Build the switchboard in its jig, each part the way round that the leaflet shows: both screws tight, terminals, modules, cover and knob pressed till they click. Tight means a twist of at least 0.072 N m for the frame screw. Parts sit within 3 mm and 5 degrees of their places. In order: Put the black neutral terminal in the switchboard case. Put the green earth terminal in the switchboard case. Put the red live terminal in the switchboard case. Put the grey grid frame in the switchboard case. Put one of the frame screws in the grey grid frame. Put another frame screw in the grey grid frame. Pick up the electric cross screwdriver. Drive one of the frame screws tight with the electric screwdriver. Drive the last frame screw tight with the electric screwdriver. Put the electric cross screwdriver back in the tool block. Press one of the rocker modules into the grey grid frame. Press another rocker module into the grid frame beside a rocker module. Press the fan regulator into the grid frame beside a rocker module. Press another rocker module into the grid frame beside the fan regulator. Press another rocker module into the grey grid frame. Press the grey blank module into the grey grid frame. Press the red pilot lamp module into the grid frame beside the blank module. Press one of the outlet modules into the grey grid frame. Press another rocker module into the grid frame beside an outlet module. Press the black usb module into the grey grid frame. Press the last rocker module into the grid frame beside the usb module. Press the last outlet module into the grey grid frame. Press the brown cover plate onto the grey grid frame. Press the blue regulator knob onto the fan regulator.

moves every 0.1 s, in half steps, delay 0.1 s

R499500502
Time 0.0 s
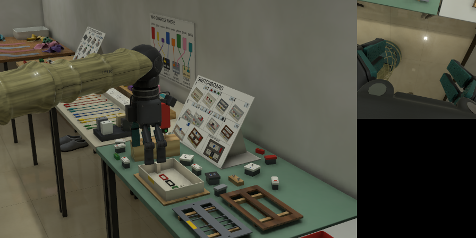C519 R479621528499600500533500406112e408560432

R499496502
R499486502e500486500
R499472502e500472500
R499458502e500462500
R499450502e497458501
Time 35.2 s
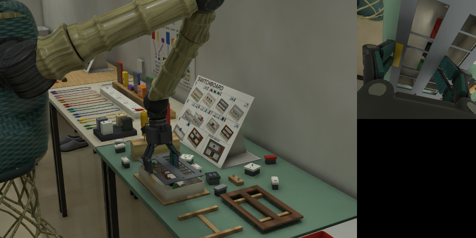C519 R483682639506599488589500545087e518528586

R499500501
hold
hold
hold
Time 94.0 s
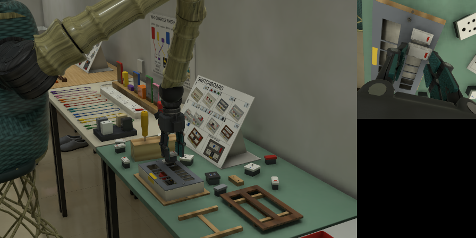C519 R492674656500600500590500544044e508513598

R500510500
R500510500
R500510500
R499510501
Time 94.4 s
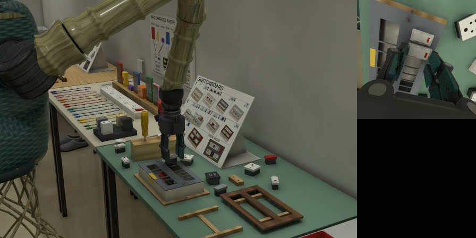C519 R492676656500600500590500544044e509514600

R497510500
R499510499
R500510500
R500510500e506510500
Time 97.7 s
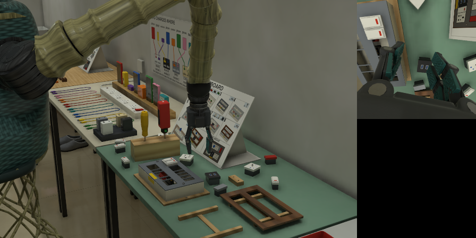C519 R523670658500600500600500494058e514518585

R628504513501566499500e518538499
R629512510500562497500e518542510
R623522510500556497500e518550519
R602536511500546497500
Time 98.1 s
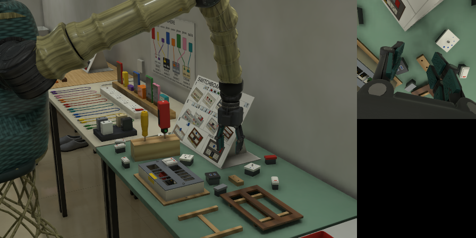C519 R551672660499600500586501449058e518528586

R575544509500534497500
R541546505500520497500
R514538503500510497500
R500522500
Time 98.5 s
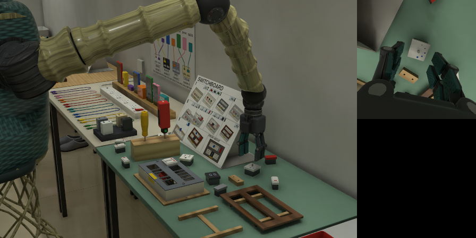C519 R565681662499600500572500431058e520538591

hold
hold
R499498501
R499504501
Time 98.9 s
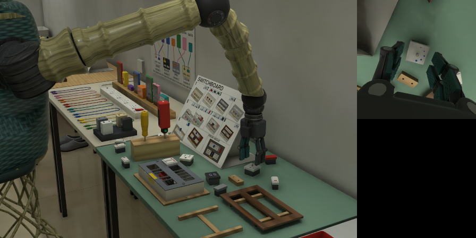C519 R565683662500600500572500430058e520538592

R500518500
R500532500
R500530500
R499522501500500500476
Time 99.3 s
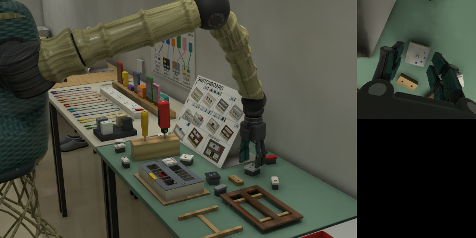C519 R566687662500600500572500430058e521542594

R497510500
hold
hold
hold
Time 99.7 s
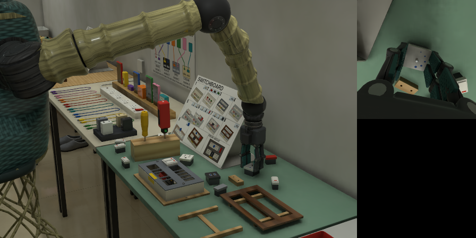C519 R565689661500600500572500430044e521543594

hold
R500480500500498500500e500490483
R494456500500494500500
R477428497500482500500
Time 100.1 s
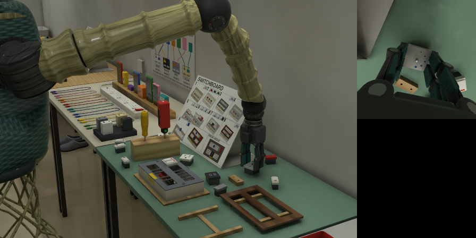C519 R565685662500600500573500432044e521540592

R453414492500468500500
R420416488500454500500e480424453
R393432484499444501500e478430454
R379454481499438501500e478440463
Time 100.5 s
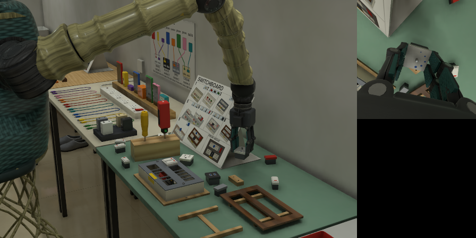C519 R549668659501600501591500458044e517524583

R370470480499436501500e479450470
R366482482499434501500e482460481
R365488480499434501500e482464493
R365498480499438501500e483470505
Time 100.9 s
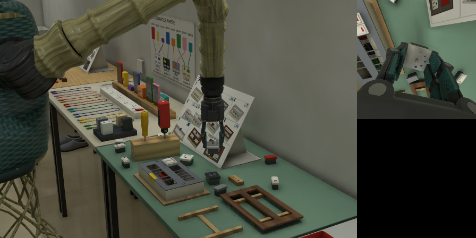C519 R521664655501600501600499506044e512513579

R370508480499444501500e484476521
R387522484499454501500e489488535
R413534487499464501500
R448542492500478503500
